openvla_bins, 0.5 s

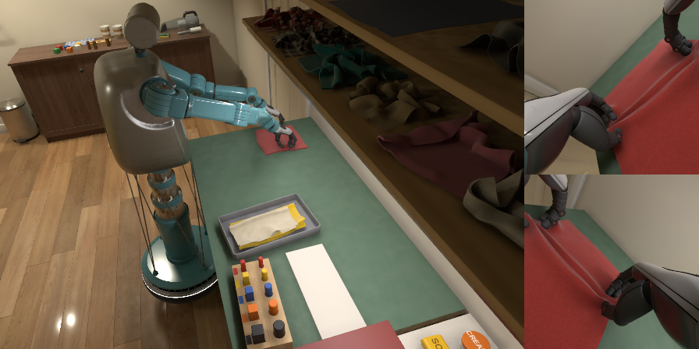R 111 -141 1859, 6 80 60, 94 -24 22, 19, tips 17 38 120, 21 68 124, 4 76 124. L 64 -254 2013, 6 79 60, -97 19 -14, 22, tips 17 -36 120, 21 -69 123, 4 -76 124. Base. Camera 1033, -6 -80 -60

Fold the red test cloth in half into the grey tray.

128 128 128 128 128 128 63 127 120 132 128 131 130 128 126 129 128 128 128 128 128 128 66 127 137 132 128 125 130 128 131 129 128 128 128
